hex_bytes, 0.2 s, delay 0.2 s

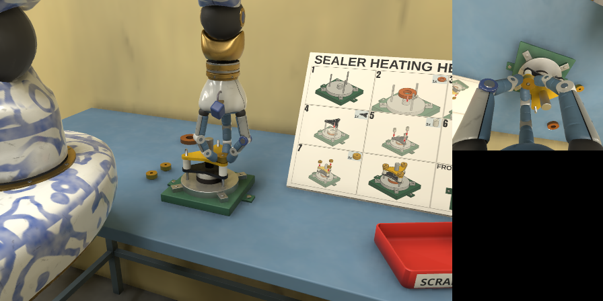R -6 301 690, 0 100 0, -82 0 58, 18, tips 0 -17 146, 13 12 146, -16 3 145. Base. Camera 404, 0 39 92, 100 0 0

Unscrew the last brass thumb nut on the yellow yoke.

7F68038088007FC73FF9E800800800800800800800800800800800800
